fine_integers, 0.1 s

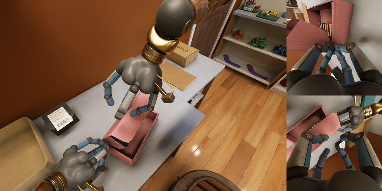R 597 98 270, 18 52 -84, 82 38 42, 57, tips 0 -39 179, 38 0 179, 0 38 179, -38 0 179. L 618 217 87, 21 -75 -63, -80 24 -55, 10, tips 0 15 179, 13 -2 178, 0 -15 179, -15 0 179. Base. Camera 379 229 623, 44 -46 -77, -73 -68 -1
59728,9822,27005,-14566,-25257,-8539,5743,0,-3892,17886,3827,28,17913,-33,3811,17913,-3817,21,17863,61803,21685,8748,13312,-22965,12271,1018,0,1488,17909,1279,-180,17782,35,-1491,17883,-1451,-3,17851,0,0,0

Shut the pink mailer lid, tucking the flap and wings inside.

58413,10429,27258,-16583,-24110,-9342,5744,0,-3827,17895,3818,27,17940,-32,3803,17914,-3825,21,17945,61614,21515,7893,13319,-23058,11995,0,0,1479,17908,926,769,17580,-336,-786,17527,-1510,63,17929,-2,-7,-2
